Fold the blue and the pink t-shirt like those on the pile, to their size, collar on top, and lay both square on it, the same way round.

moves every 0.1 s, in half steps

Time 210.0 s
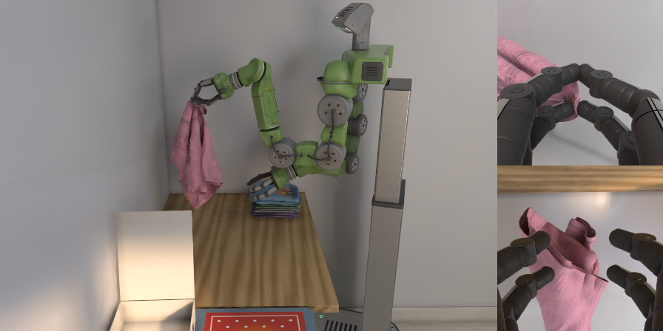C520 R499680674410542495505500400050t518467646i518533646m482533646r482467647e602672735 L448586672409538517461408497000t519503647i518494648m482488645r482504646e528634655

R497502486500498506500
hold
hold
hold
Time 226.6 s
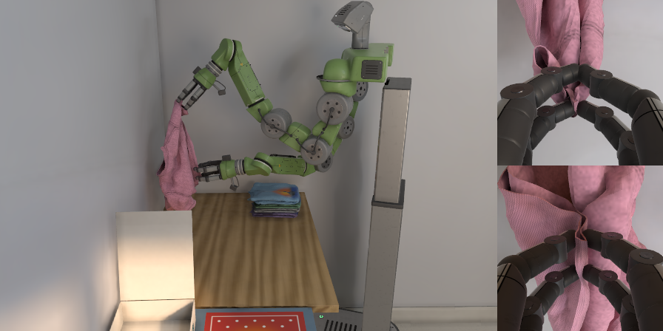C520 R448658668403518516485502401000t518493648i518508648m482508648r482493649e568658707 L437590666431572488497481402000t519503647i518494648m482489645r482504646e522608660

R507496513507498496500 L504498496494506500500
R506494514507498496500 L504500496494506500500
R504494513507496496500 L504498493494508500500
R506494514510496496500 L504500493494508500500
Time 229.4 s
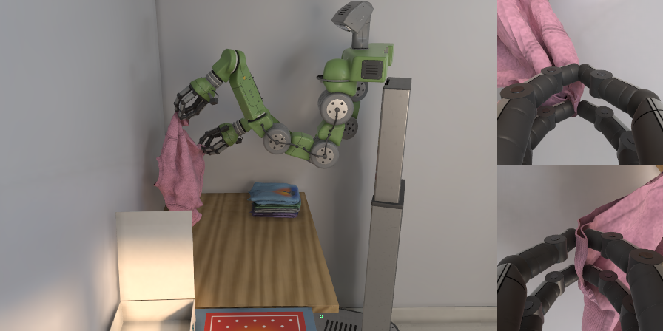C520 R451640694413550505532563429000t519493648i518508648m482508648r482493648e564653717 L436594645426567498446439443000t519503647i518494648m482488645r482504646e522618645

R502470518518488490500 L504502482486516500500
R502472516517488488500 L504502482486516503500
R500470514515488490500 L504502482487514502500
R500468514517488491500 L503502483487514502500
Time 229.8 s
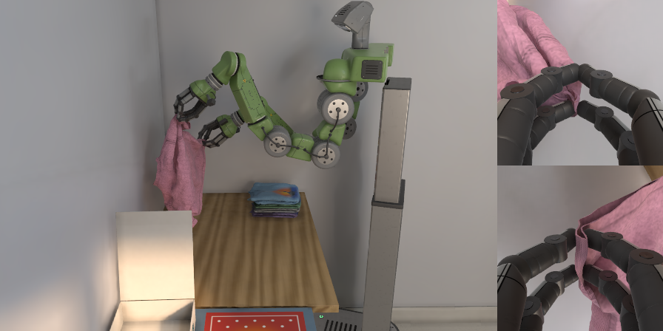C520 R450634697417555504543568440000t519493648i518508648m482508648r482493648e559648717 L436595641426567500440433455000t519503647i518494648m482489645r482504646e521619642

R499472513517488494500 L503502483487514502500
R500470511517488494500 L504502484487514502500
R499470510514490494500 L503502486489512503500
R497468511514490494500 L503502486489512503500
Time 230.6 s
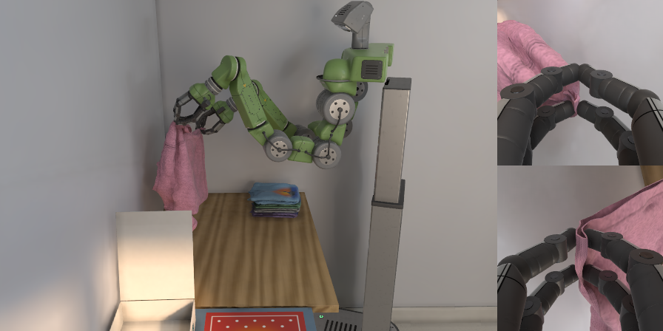C520 R448623701421561503556574464000t520493648i518508648m482508648r482493648e551638717 L436596634424565503436426478000t519503647i518494648m482488645r482504646e521622637

R496472507513490496500 L504502487490510502500
R496470507513490496500 L503500489490510502500
R496472507511490497500 L504500490490510502500
R496474507511490497500 L504500490490510502500
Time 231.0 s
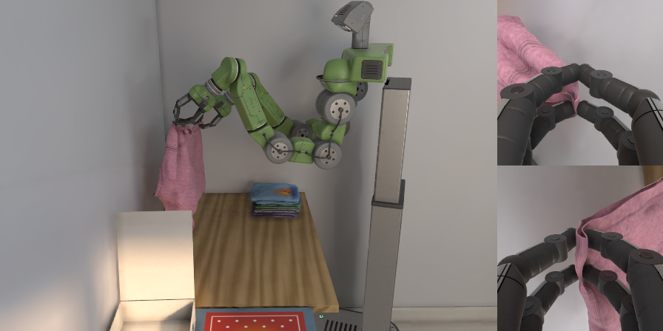C520 R446618702423563503561575475000t520493648i518508648m482508648r482493648e548633717 L436597631424565504435425488000t519503647i518494648m482488645r482504646e521623635

R494476506510492496500 L503502491493508502500
R494472506510492496500 L503500491493508502500
R496476504508492497500 L503500491493508502500
R497478503510494498500 L504500493493508502500
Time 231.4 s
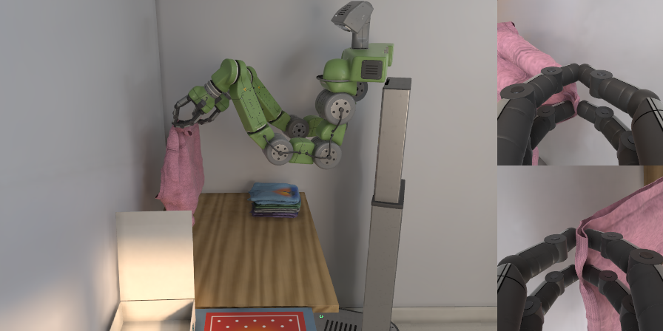C520 R445613702424565503564575483000t520493648i518508648m482508648r482493648e544627717 L436598629424564505435424496000t519503647i518494648m482488645r482504646e521624633

R497480503508494497500 L504500493493508502500
R497480503507494498500 L503498494494506500500
R499480504507494498500 L504498496496506501500
R499482504507494498500 L504500496496506501500
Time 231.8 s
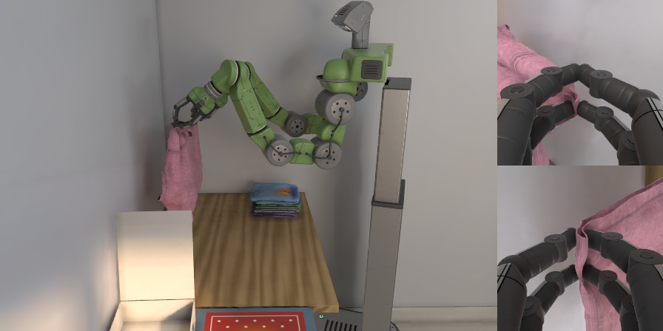C520 R443609703425567503566575491000t520493648i518508648m482508648r482493648e542623717 L436598628423564506436423502000t519503647i518494648m482488645r482504646e521624632

R500484503504496499500 L504500496496504501500
R501490501503498500500 L504498499497502500500
hold
hold
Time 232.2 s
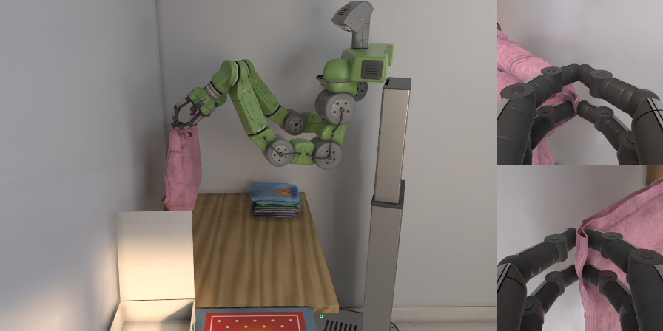C520 R443608703426567504566574493000t520493648i518508648m482508648r482493648e541621716 L436598627424564506436423504000t519503647i518494648m482488645r482504646e521624631

hold
hold
hold
hold
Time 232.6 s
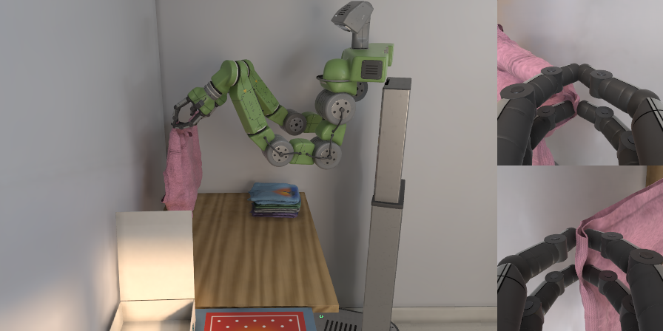C520 R443608703426567504566574493000t520493648i518508648m482508648r482493648e541621716 L436598627424564506436423504000t519503647i518494648m482488645r482504646e521624631

R504498501
hold
hold
hold
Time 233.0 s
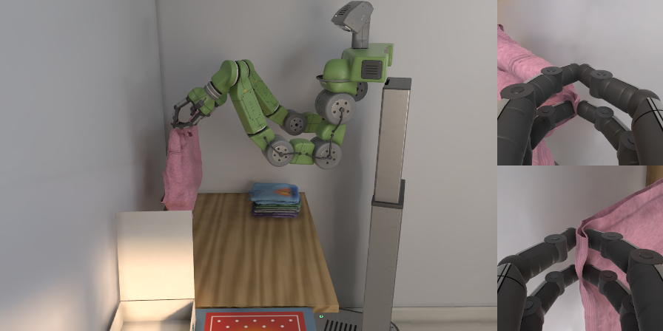C520 R443608703426567504566574493000t520493648i518508648m482508648r482493648e541621716 L436598627424564506436423504000t519503647i518494648m482488645r482504646e521624631

hold
hold
hold
B497503501
B488512502
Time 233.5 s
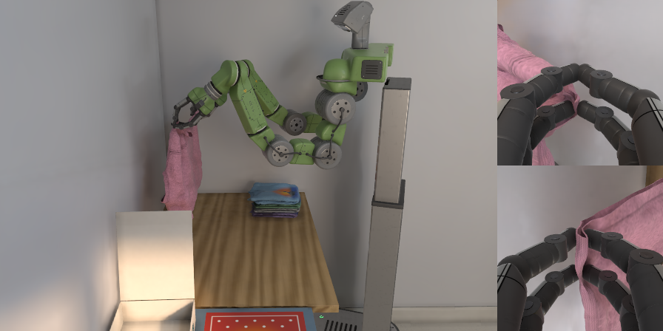C520 R443608702426567503566574493000t520493648i518508648m482508648r482493648e542621716 L436598627424564506436423505000t519503647i518494648m482488645r482504646e521624631

B477524505
B467534507
L512496479 B462540508
B460542509
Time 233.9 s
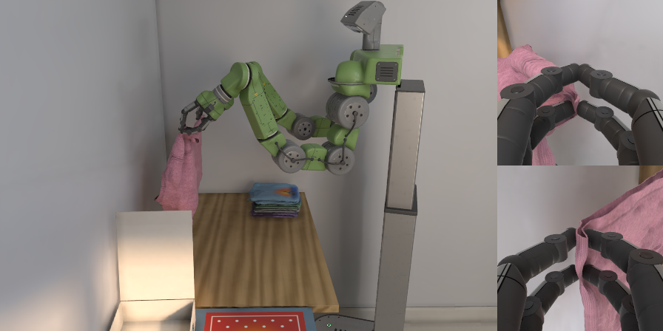C520 R452607681425567502566575494000t520493648i518508648m482508648r482493648e549621699 L446598605423564504436423503000t519503647i518494648m482489645r482504646e530624614

B463538508
B470530507
R495504523499500499500 B481519504
B493508501
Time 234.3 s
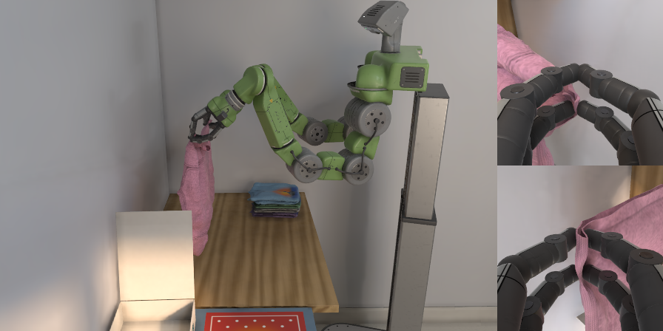C520 R460607662425567501567575496000t520493648i518508648m482508648r482493648e556621682 L455598586423564504436423502000t519503647i518494648m482488645r482504646e539624596

hold
hold
hold
hold
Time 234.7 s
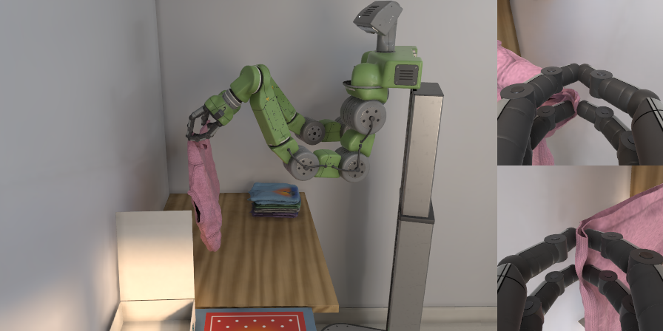C520 R457609666426567501567574495000t520493648i518508648m482508648r482493648e556621682 L453598590424564503436424503000t519503647i518494648m482488645r482504646e538624596

hold
hold
hold
hold
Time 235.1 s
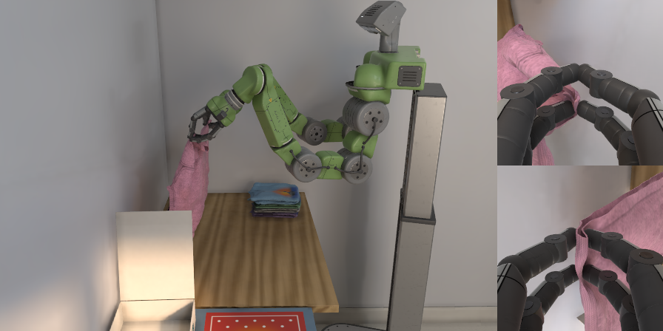C520 R459608663426567501567574496000t520493648i518508648m482508648r482493648e556621681 L454598587423564503436423502000t519503647i518494648m482488645r482504646e539624596

hold
L501498504
hold
hold
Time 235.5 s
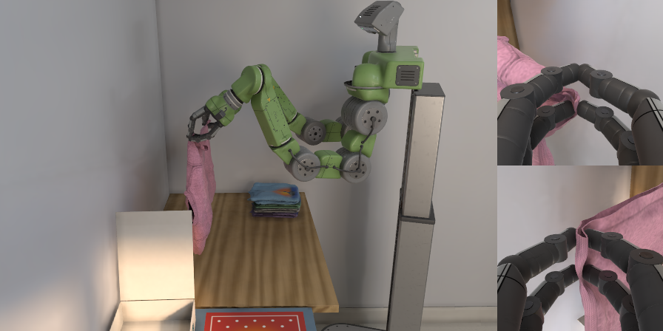C520 R458608665426567501567574495000t520493648i518508648m482508648r482493648e556621681 L453598589423564503436423502000t519503647i518494648m482488645r482504646e539624596

hold
hold
hold
hold
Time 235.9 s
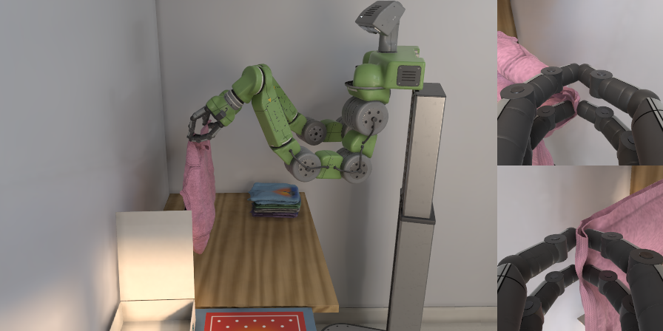C520 R458608664426567501567574495000t520493648i518508648m482508648r482493648e556621681 L454598588423564503436423502000t519503647i518494648m482488645r482504646e539624596

hold
hold
hold
hold
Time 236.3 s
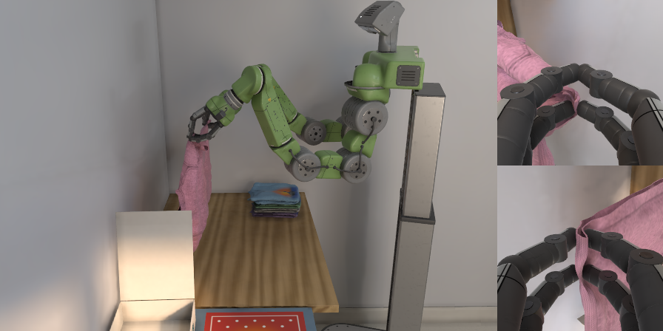C520 R458608664426567501567574495000t520493648i518508648m482508648r482493648e556621681 L454598588423564503436423502000t519503647i518494648m482488645r482504646e539624596

hold
hold
hold
hold
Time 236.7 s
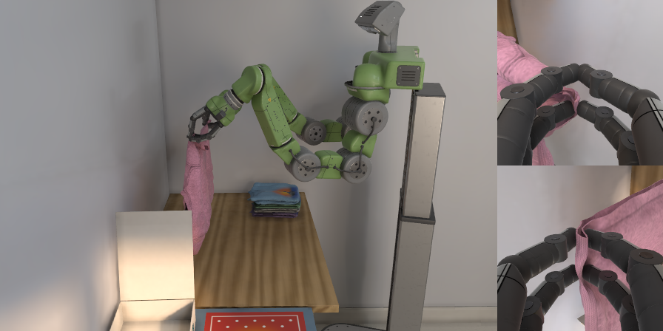C520 R458608664426567501567574495000t520493648i518508648m482508648r482493648e556621681 L454598588423564503436423502000t519503647i518494648m482488645r482504646e539624596

hold
hold
hold
hold
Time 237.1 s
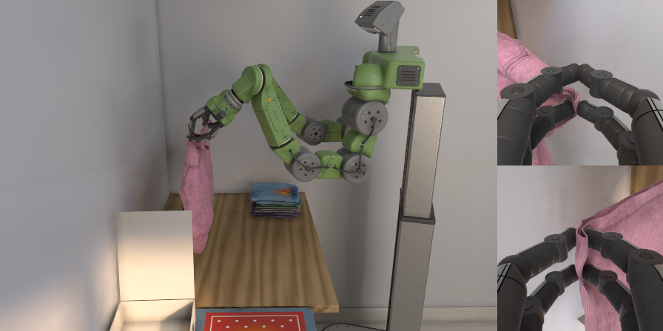C520 R458608664426567501567574495000t520493648i518508648m482508648r482493648e556621681 L454598588423564503436423502000t519503647i518494648m482488645r482504646e539624596

hold
hold
hold
hold
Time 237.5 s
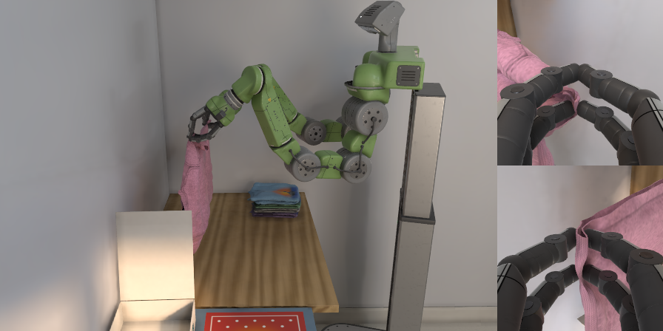C520 R458608664426567501567574495000t520493648i518508648m482508648r482493648e556621681 L454598588423564503436423502000t519503647i518494648m482488645r482504646e539624596

hold
hold
hold
R504498501
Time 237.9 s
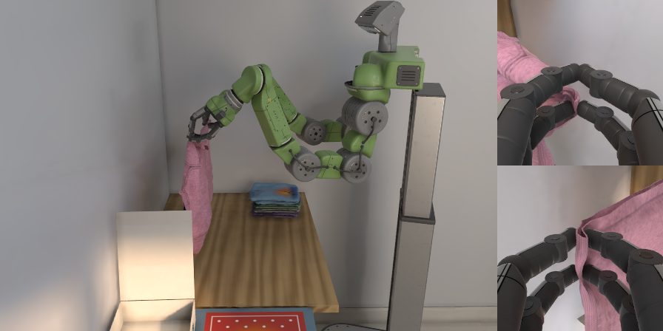C520 R458608664426567501567574495000t520493648i518508648m482508648r482493648e556621681 L454598588423564503436423502000t519503647i518494648m482488645r482504646e539624596

hold
hold
hold
hold
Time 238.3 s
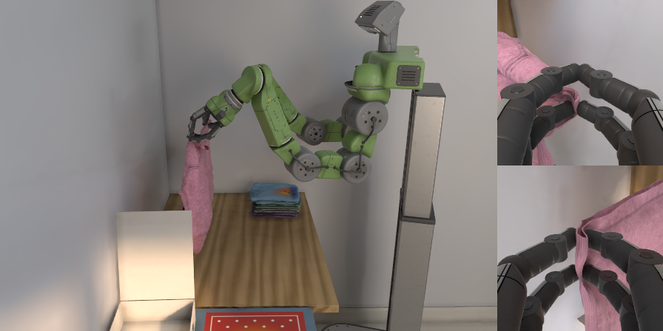C520 R458608664426567501567574495000t520493648i518508648m482508648r482493648e556621681 L454598588423564503436423502000t519503647i518494648m482488645r482504646e539624596

hold
hold
hold
hold
R500498503 L503498503
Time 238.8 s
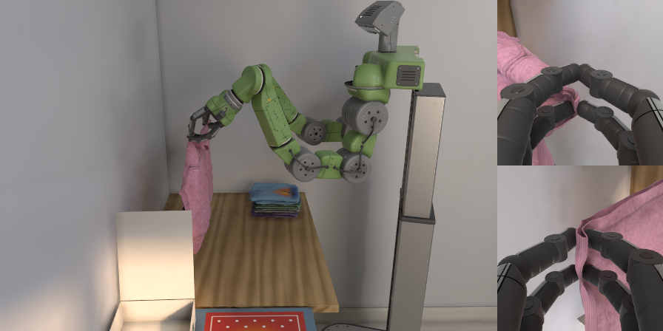C520 R458608664426567501567574495000t520493648i518508648m482508648r482493648e556621681 L454598588423564503436423502000t519503647i518494648m482488645r482504646e539624596

R497498506 L500498506
R494498509 L497498506
R492498509 L494498506
R489498509500498503500 L493498507
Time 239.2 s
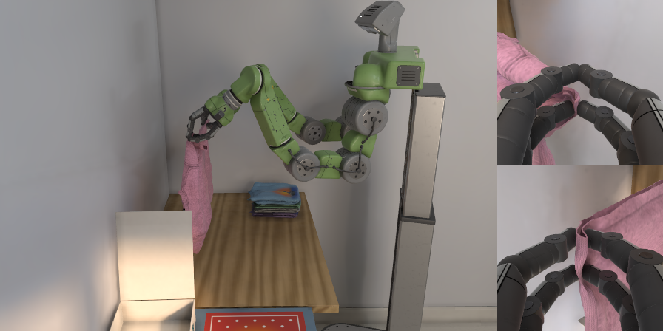C520 R457608665426567501567574495000t520493648i518508648m482508648r482493648e555620682 L452598589423564503436423502000t519503647i518494648m482488645r482504646e538624596

R486500512 L490498507499498501500
R483500514 L489500509
R479498516500500503500 L486500512
R478498517 L485502513501500501500
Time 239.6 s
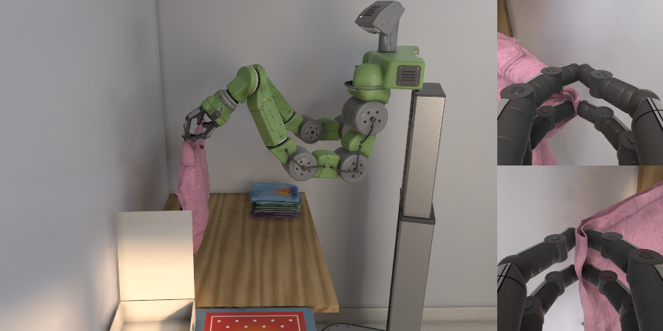C520 R452608668425566501566575496000t520493648i518508648m482508648r482493648e553620683 L449598590423564502436423502000t519503647i518494648m482489645r482504646e536624597

R476502516503498503500 L483504512500498503500
R475500517 L482504510
R475502517500498503500 L480506512
R473500516500498503500 L479508513
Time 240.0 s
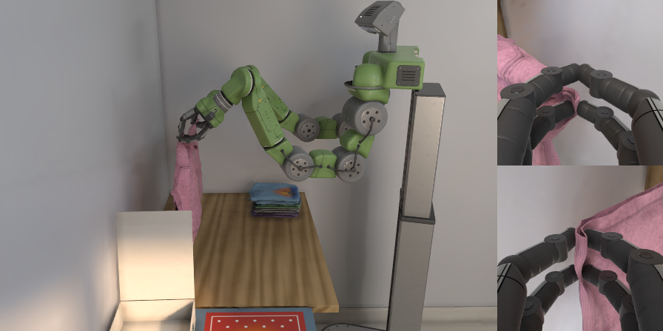C520 R446608671424565500565576497000t520493648i518508648m482508648r482493648e550619685 L445600592422563502437422501000t519503647i518494648m482489645r482504646e534625599

R473504516501498504500 L479508513499498501500
R472502517501498504500 L479508510
R472504515501498504500 L479510510500498503500
R473502513 L479512510
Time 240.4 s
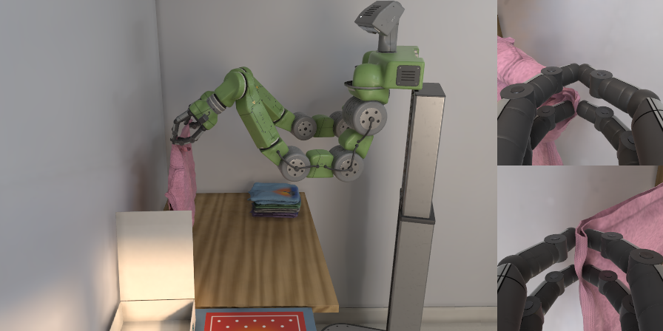C520 R439610674423563500563577499000t520493648i518508648m482508648r482493648e548617687 L439602594422563501437422501000t519503647i518494648m482489645r482504646e532626600

R475504512500498503500 L479512510500498503500
R475504512500498503500 L477512509
R476506510501498504500 L477512509
R477506509 L480512509
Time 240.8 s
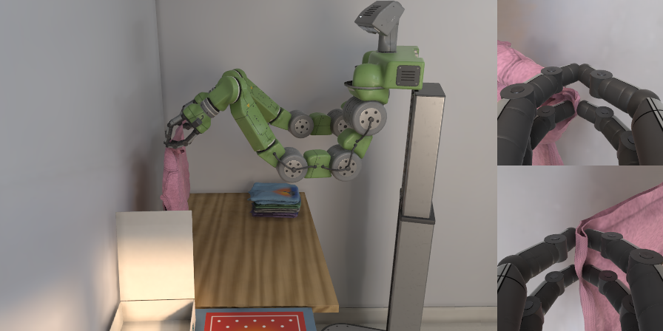C520 R433611676422562500562578500000t520493648i518508648m482508648r482493648e545616688 L434605596421562500438421500000t519503647i518494648m482489645r482504646e530627602

R480508509 L482516507
R482508507 L483516506
R483510506 L483516506
R486512506 L486516506
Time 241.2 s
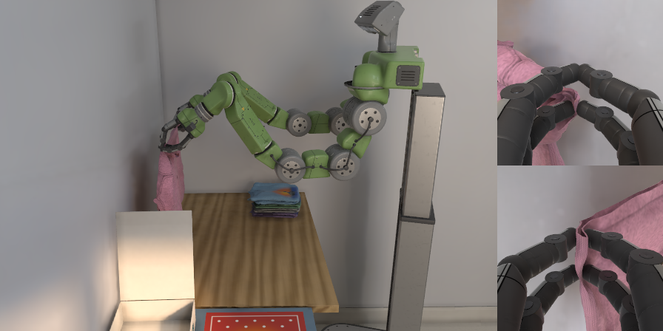C520 R428613677421562499562579501000t520493648i518508648m482508648r482493648e543614689 L429609597422562500438422500000t519503647i518494648m482489645r482504646e529628602

R489512506 L487516504
R490510504 L490516504
R492508503 L490514504
R494508503 L493512504
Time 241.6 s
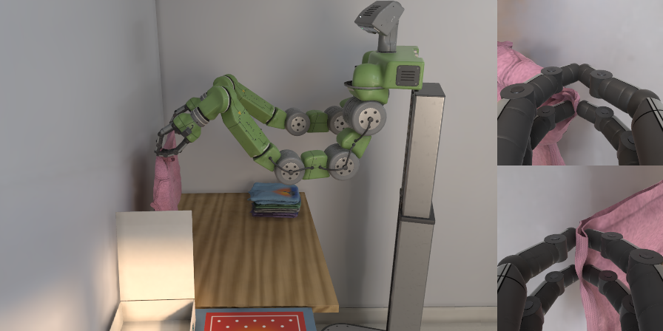C520 R425616677421562500562579500000t520493648i518508648m482508648r482493648e542614689 L426613598421562500438421500000t519503647i518494648m482489645r482504646e528630603

R497506503 L494508503500498500500
R499502501 L497504503
R499500501 L500502503
R501502501
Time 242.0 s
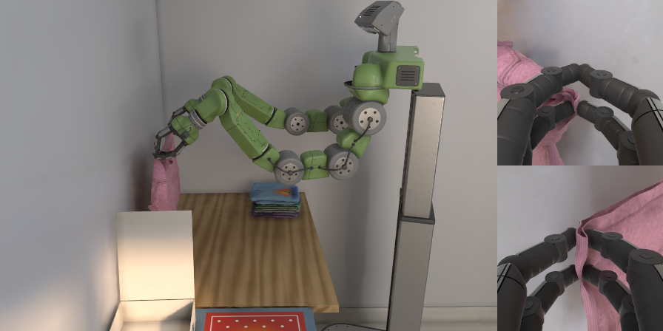C520 R424617677421562499562579501000t520493648i518508648m482508648r482493648e542613690 L424615598422562499438422500000t519503647i518494648m482489645r482504646e528630603

hold
hold
hold
hold
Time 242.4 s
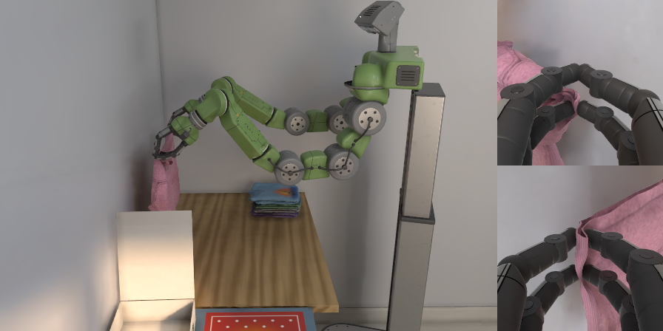C520 R424617677421561499561579501000t520493648i518508648m482508648r482493648e542614690 L425615598422562499438421500000t519503647i518494648m482489645r482504646e528630603

hold
hold
R506496500
hold
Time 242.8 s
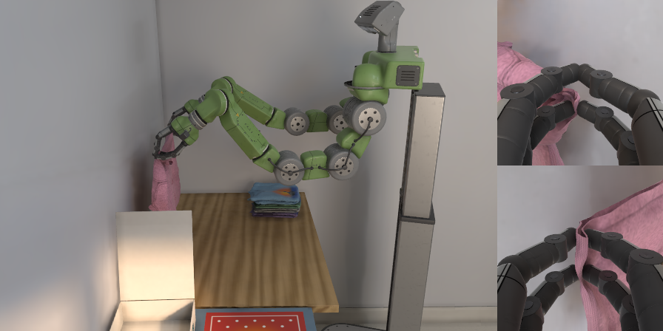C520 R424617677421562499562579501000t520493648i518508648m482508648r482493648e542614690 L424615598422562499438422500000t519503647i518494648m482489645r482504646e528630603

hold
hold
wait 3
R511506503499500499500 L511506500
R521516501 L520514500
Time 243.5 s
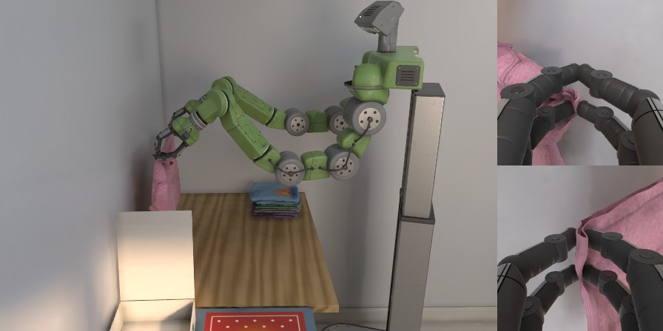C520 R425619677422562499562578500000t520493648i518508648m482508648r482493648e542614690 L425616598422562499438422500000t519503647i518494648m482489645r482504646e529631603

R527522501500500497500 L525520500500500497500
R528520500 L527518498
R528522500500500497500 L527522498500500497500
R528524500501500496500 L528524500500500497500
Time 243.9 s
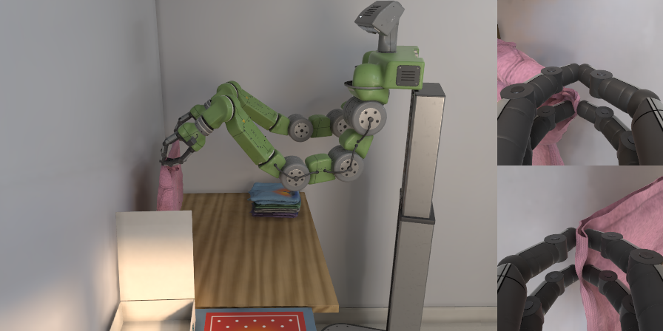C520 R430623677423563499563577500000t520493648i518508648m482508648r482493648e545620690 L430621597423563499437423500000t519503647i518494648m482489645r482504646e533635603

R528524500500500494500 L528524500501500496500
R531524500500500494500 L530526498500500494500
R533526501500500494500 L533526498500500494500
R534528500500500494500 L534526500500502494500
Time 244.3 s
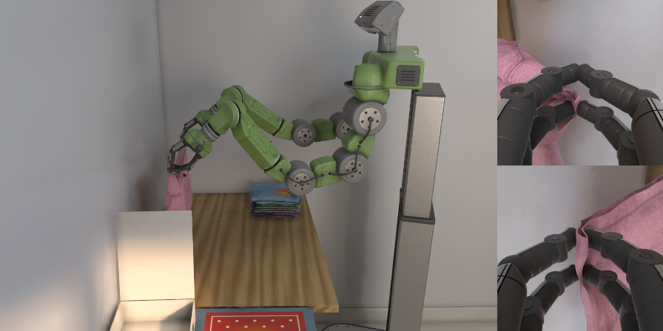C520 R436629676425567499567575500000t520493648i518508648m482508648r482493648e549625690 L436627597425566500434425499000t519503647i518494648m482489645r482504646e537639603

R535528501500500494500 L535528501500500494500
R537530499501500493500 L537530499498500493500
R537530499500500492500 L537532499500500492500
R538532498500500492500 L537532499500500492500
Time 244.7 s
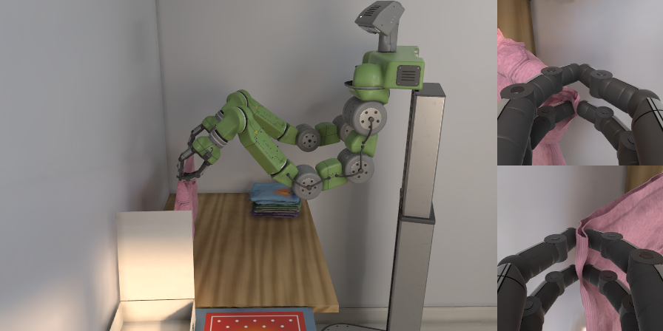C520 R443636676429570499570571500000t520493648i518508648m482508648r482493648e553630690 L443634596428570500430428500000t519503647i518494648m482488645r482504646e543643603

R540530499500500492500 L540534499500500492500
R541532501500500492500 L541534501500500492500
R541532501500500492500 L541534501500500492500
R542534499500500492500 L541534501500500492500
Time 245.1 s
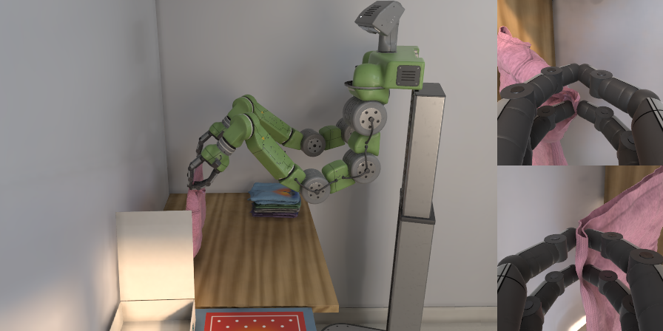C520 R451643676433574499574567500000t520494648i518508648m482508648r482493648e558635690 L451641596432574499426432500000t519503647i518494648m482488645r482504646e549647603

R544536501500500492500 L542536499500500492500
R544536501500500492500 L544538501500500492500
R544538501500500492500 L545538499500500492500
R544538501500500492500 L545538499501500490500
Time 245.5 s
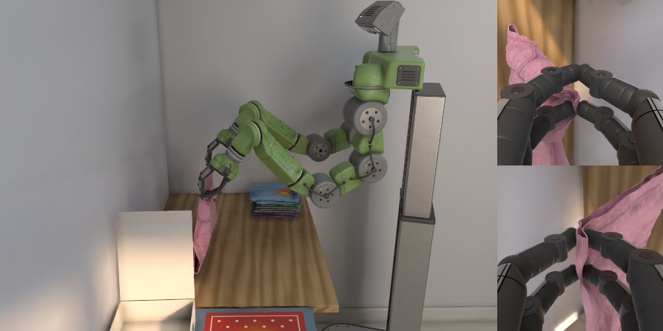C520 R460651675437578499578563500000t520494648i518508648m482508648r482493648e564641691 L460649596437577499423437500000t519503647i518494648m482488645r482504646e557651604

R545540499501500490500 L545540499501500490500
R545538499501500490500 L545540499500500492500
R545540499500500489500 L545542499500500489500
R547540501500500489500 L545542499500500489500
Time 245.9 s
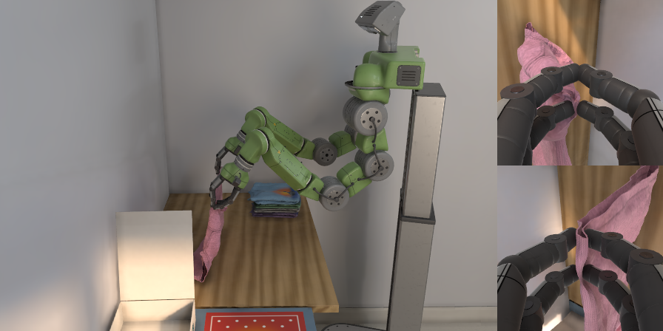C520 R469660675443582500582557500000t520494648i518508648m482508648r482493648e570646691 L469658595443582500418443499000t519503647i518494648m482488645r482504646e565654605

R545540499500500489500 L544542501500500489500
R547540498500500486500 L545542499498502487500
R545540499500500486500 L545542499500500486500
R545540499500500489500t498530481 L547542501501500487500
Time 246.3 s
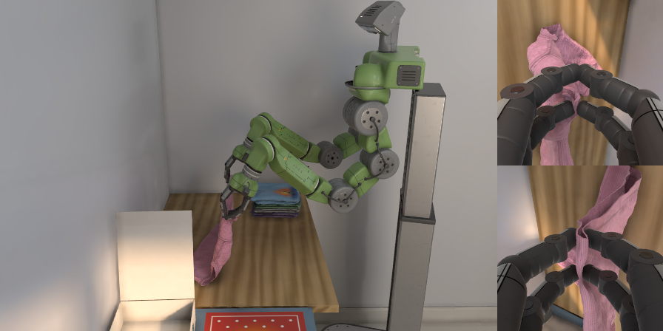C520 R478669675451587500587549500000t520494648i518509648m482508648r482493648e575649692 L478668595450587500413450499000t519503647i518494648m482488645r482504646e572656606

R547542501500500489500 L547542501501500487500
R547544501501500487500 L545542499498500487500
R545542499500500486500 L545542499498500487500
R545542499500500486500 L545542499500500489500
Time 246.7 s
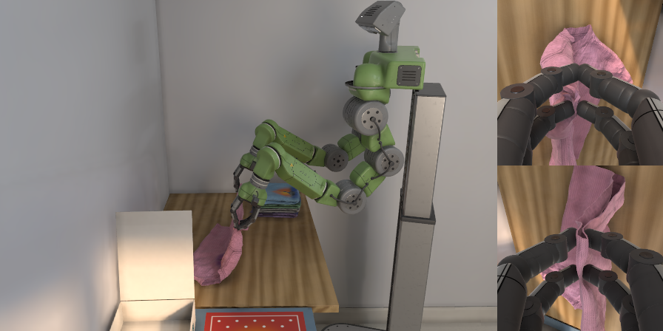C520 R488678674458591500591542500000t520494648i518509648m482508648r482493648e581653693 L488677595458591500409458500000t519503647i518494648m482489645r482504646e579658607

R545540499500500489500 L545542499501500487500
R545542499500500489500 L545542499501500487500e527510507
R545542499501500487500 L544542498498500487500e527510507
R545540499500500486500 L544542498498500487500e527508507
